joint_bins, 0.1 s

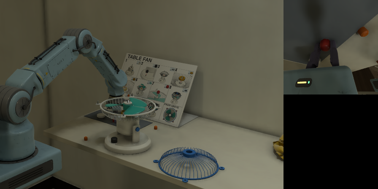R joints -9 63 -5 74 -6 50 -149, 684 69 18, 0 0 -100, -68 -74 0, 26. Torso joints 542. Camera -748 -1129 735, 77 56 -30, 60 -80 2

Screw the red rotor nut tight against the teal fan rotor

128 126 128 129 127 129 128 0 128
